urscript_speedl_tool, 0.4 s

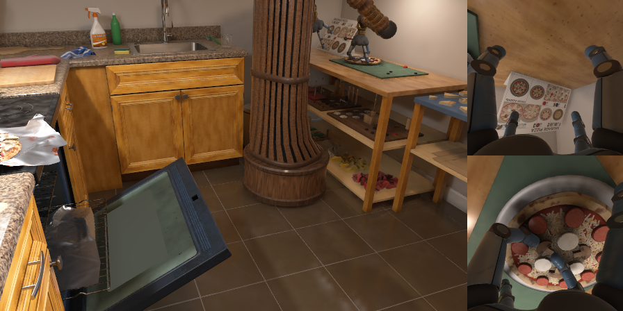R 916 524 2763, 0 100 0, 98 0 21, 39, tips 0 -29 163, 146 0 158, 0 30 163, -142 0 161. L 667 407 3018, 36 81 47, -91 42 -2, 195, tips 0 110 179, 110 0 179, 0 -110 179, -110 0 179. Base. Camera 1353, 0 43 90, 100 0 0

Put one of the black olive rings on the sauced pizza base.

speedl(in_tool([-0.007, 0.001, -0.039, 0.00, 0.00, 0.00]), a=5) # right
rq_move(209) # right
set_thumb([0.000, 0.005, 0.000]) # right
set_index([0.000, 0.000, 0.000]) # right
set_middle([0.000, -0.009, 0.000]) # right
set_ring([-0.001, 0.000, -0.001]) # right
speedl(in_tool([0.000, 0.000, 0.000, 0.00, 0.00, 0.00]), a=5) # left
rq_move(0) # left
set_thumb([0.000, 0.000, 0.000]) # left
set_index([0.000, 0.000, 0.000]) # left
set_middle([0.000, 0.000, 0.000]) # left
set_ring([0.000, 0.000, 0.000]) # left
set_base([0.000, 0.000, 0.000])
